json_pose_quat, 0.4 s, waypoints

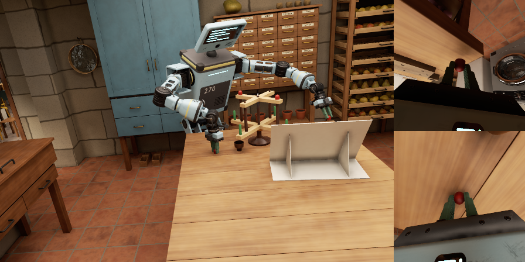R 492 -326 817, 0 0 -100, 100 5 0, 23. L 683 475 843, 56 -12 -82, 21 98 0, 23. Base. Camera 1782 -1245 1567, -79 49 -36, 56 82 -11
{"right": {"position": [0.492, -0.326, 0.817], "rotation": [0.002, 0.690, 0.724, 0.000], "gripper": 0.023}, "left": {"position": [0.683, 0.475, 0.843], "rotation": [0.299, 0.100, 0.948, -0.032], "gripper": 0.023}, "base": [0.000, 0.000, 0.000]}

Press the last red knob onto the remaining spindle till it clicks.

{"right": {"position": [0.493, -0.325, 0.834], "gripper": 0.000}, "left": {"position": [0.679, 0.459, 0.856], "rotation": [0.297, 0.102, 0.949, -0.033], "gripper": 0.000}}
